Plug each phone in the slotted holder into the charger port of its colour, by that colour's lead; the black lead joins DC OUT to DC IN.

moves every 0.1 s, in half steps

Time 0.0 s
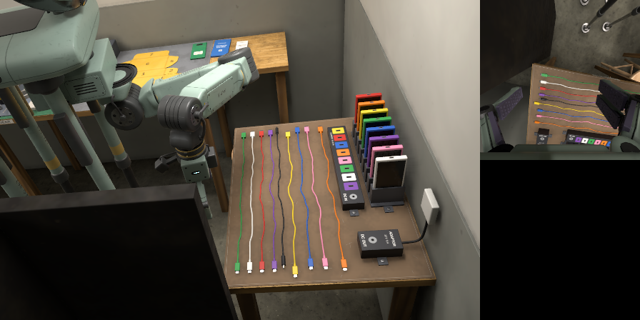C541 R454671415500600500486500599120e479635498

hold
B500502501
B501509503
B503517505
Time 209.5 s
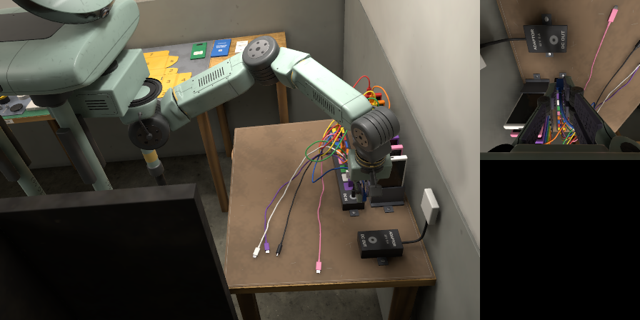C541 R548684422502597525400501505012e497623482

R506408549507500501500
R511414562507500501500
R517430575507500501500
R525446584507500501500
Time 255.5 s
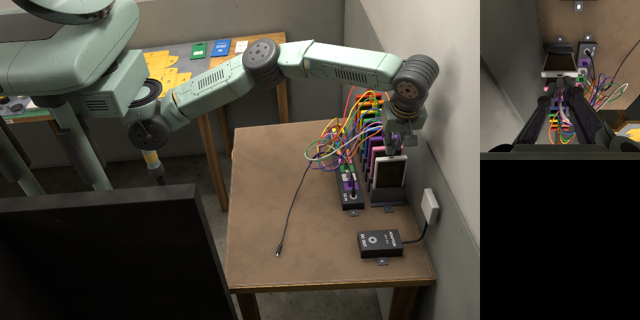C541 R571672444501595531400499505012e498624479

R501510497
R500510500
R500512500
R500512500
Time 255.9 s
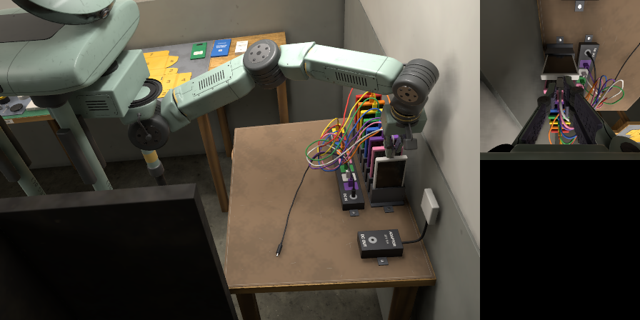C541 R571674444501595531400500505012e498625479

R500514500
R500518500500500500500
R500522500
R500524500
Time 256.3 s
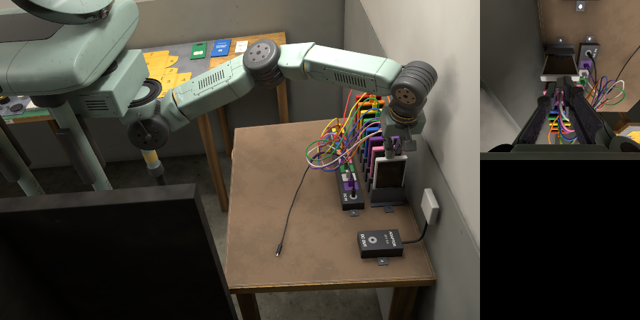C541 R571675444502595532400500505012e498625480

R500526500
R503524501
R502522499
hold
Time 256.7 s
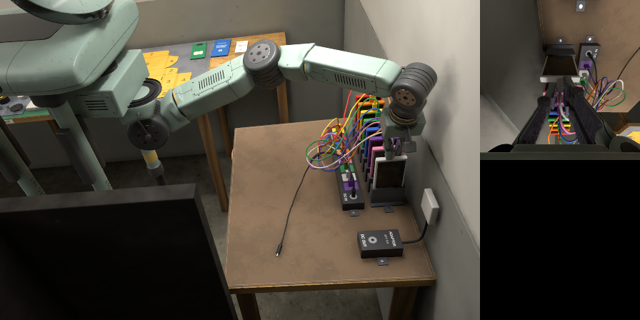C541 R571676444502595532400500505012e499626480

hold
R500512500500502500510
R500502500500502500509
hold
R500494500
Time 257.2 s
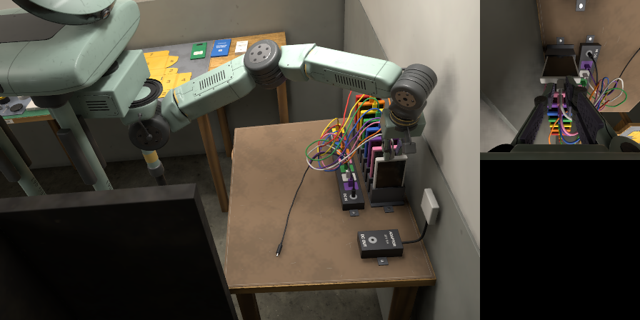C541 R571676444502595532400500506021e498625480

hold
hold
hold
hold
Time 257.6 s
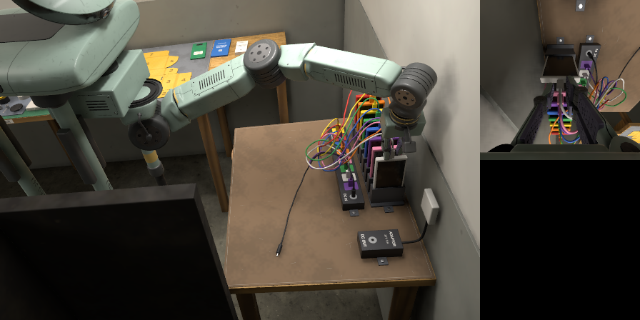C541 R571676444502595532400500506021e498625480

hold
hold
R499484480
R499464460
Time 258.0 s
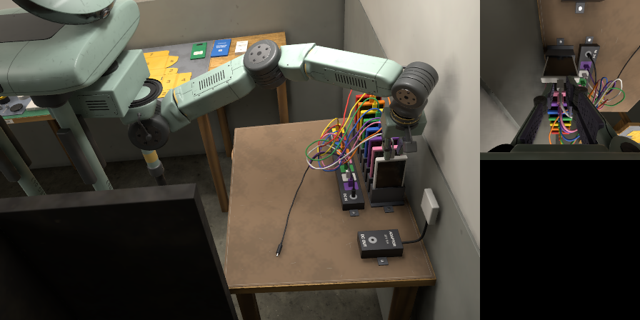C541 R571674442502595531400500506021e498625479

R496434450
R492420456500500500500
R465444464496504500500
R436484469492508502500
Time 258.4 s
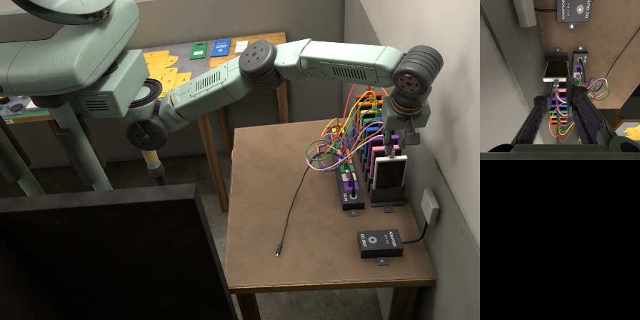C541 R566661433502595530400500507021e496620469

R416524479490510503500
R407548480488512504500
R404560481487512505500
R406562482487512505500
